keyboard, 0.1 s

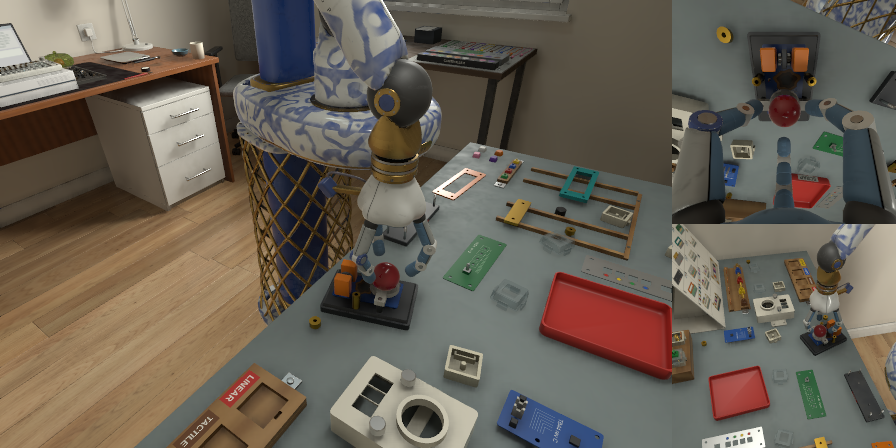R 68 395 484, -1 100 1, 74 0 68, 55, tips 0 -36 147, 31 18 147, -31 18 147. Base. Camera 480, -1 56 83, 100 2 0

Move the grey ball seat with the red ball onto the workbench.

> f10
